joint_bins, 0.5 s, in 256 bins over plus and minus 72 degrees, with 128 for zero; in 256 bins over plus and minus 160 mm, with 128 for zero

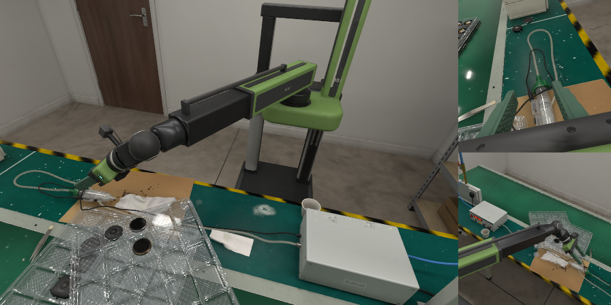R joints 27 234 -50 -67 -108, 726 -550 855, 2 -80 -60, -100 -3 0, 56. Torso joints 508. Camera 1139 -44 1346, -79 -18 -59, -25 97 4

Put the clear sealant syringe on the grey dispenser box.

128 127 127 128 129 131 107
